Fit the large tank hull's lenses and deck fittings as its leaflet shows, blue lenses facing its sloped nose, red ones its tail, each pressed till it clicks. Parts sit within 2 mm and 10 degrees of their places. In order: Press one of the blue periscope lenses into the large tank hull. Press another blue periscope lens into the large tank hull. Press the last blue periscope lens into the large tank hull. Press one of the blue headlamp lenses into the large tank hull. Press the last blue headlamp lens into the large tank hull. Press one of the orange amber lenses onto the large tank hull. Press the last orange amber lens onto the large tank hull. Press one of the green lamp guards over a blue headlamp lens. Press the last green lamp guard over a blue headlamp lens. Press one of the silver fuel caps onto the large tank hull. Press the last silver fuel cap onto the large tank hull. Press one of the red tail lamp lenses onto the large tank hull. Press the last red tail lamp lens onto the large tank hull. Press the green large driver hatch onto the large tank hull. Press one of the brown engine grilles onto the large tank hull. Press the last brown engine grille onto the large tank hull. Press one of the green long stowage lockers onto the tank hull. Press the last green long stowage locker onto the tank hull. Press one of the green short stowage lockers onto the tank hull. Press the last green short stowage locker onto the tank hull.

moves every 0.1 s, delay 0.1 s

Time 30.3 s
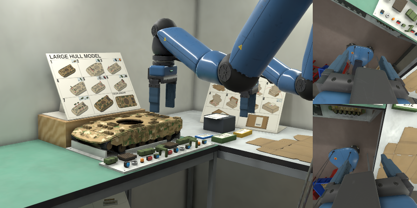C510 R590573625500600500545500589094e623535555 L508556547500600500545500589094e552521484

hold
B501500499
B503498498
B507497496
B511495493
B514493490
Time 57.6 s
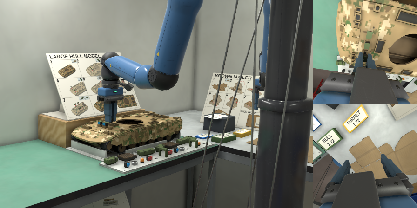C510 R624578691500600500591500542094e609537615 L458585632500600500566500575014e508532570

hold
hold
L500504500500499500500
L500507500
L501508500
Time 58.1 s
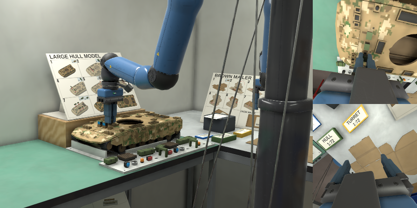C510 R624578691500600500591500542094e609537615 L458586632500600500566500575014e508532570

L501508499
L500510499
L500512500
L500511500
hold
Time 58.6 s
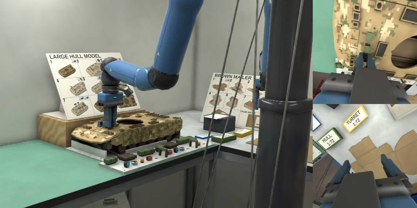C510 R625578691500600500591500542094e609536615 L458590632500600500566500575014e508531570

hold
hold
L500508499
L500505500
L500502500500500500500
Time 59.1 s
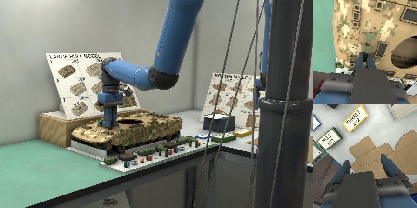C510 R625578691500600500591500542094e609537614 L458590632500600500566500575014e508532570

L500499500
hold
hold
hold
hold
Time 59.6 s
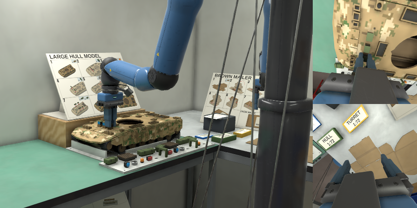C510 R624578691500600500591500542094e609537615 L458590632500600500566500575014e508532570

hold
L500500500
L500502500500500500511
hold
hold
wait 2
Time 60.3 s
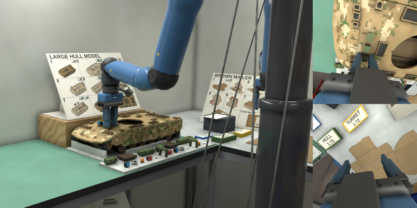C510 R624578691500600500591500542094e609537615 L458590632500600500566500575025e508532570

hold
hold
hold
hold
L500489500
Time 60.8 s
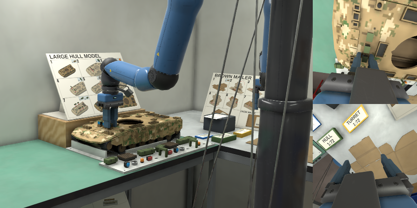C510 R624578691500600500591500542094e609537615 L458590632500600500566500575025e508532570

L503479500
L515481499
L530488498
L543497498
L552506498
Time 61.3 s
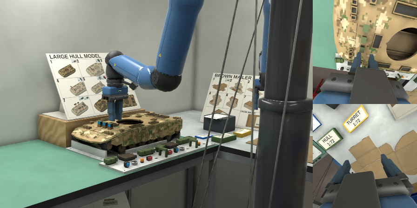C510 R624578691500600500591500542094e609537615 L465583631500600500566500575025e512533567

L554512498
L553515498
L553516498
L552517498
L552519498
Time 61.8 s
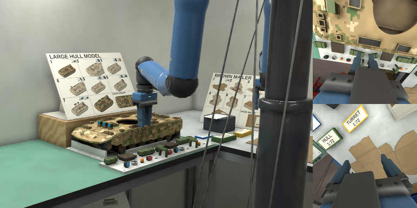C510 R624578691500600500591500542094e609537615 L497590630500600499566501575025e525536554

L551520498
L545520498
L536519499
L524517500
L512514500
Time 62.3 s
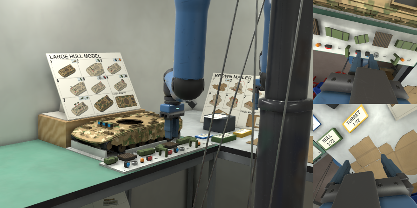C510 R624578691500600500591500542094e609537615 L521600629500600499566501575025e527537550

L504508500
L501502500
hold
hold
L500509500
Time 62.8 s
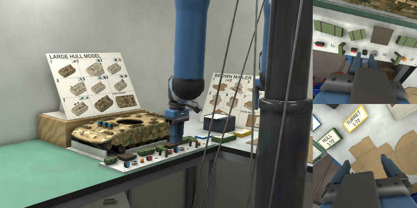C510 R624578691500600500591500542094e609537615 L523603629500600500566500575025e527537550

L500518500500501500500
L499518500
L499514500
L500509500
L501504500501500500475
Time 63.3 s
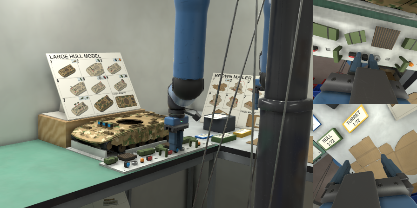C510 R624578691500600500591500542094e609537615 L523612629500600499567500574025e527536551

hold
L500500500
hold
hold
hold
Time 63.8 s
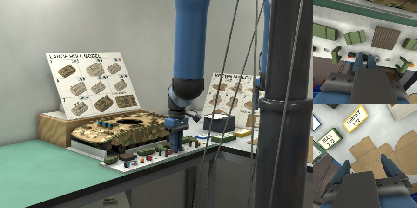C510 R624578691500600500591500542094e609537615 L523612629500600500567500574017e527536551

L500498500
L500488500
L498476500500501500500
L488464501499506500500
L477457503499512500500
L465461505500519500500
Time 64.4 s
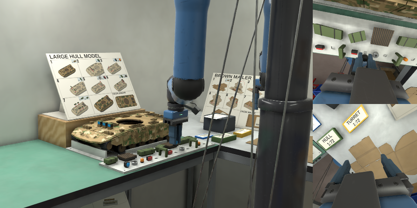C510 R624578691500600500591500542094e609537615 L520599630500600500572500570016e527537550

L455470506500526501500
L449478506499529501500
L446483507499530501500
L445488507500531501500
L444491507500532501500
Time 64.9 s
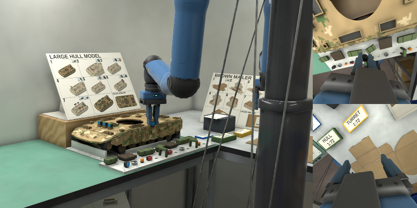C510 R624578691500600500591500542094e609537615 L494585633501600500597499525016e521535560

L443493507500531501500
L443495507500531501500
L443496507500531501500
L443497508500530501500
L443498508500529501500
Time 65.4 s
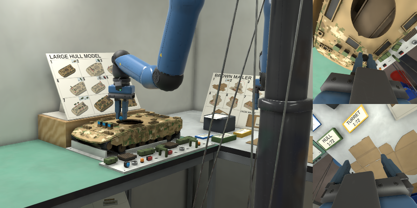C510 R624578691500600500591500542094e609537615 L466582636501600500596500472016e510532571

L445500507500527501500
L450504506500520501500
L458507505500512501500
L472509503500506501500
L486509502
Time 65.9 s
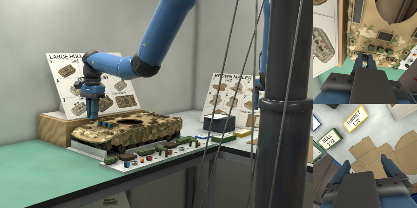C510 R624578691500600500591500542094e609537615 L438584640500600500576499435016e493522583

L495506501
hold
hold
hold
L500503500
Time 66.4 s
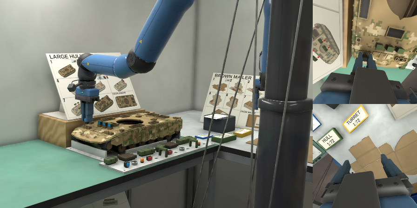C510 R624578691500600500591500542094e609537615 L434587641500600500575500434016e490520584

L500507500
L500508500
L500508500
L500510500
L500512500
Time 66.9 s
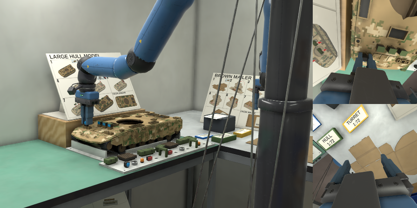C510 R624578691500600500591500542094e609537615 L434591641500600500575500434016e489519585

L500511500
hold
L500511499500501499500
hold
hold
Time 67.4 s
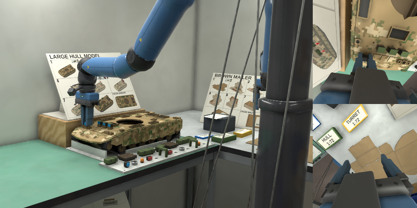C510 R625578691500600500591500542094e609537614 L434591641500600500574500433016e489519585

hold
L500508500500500500500
L500505500
L500502500
L500499500
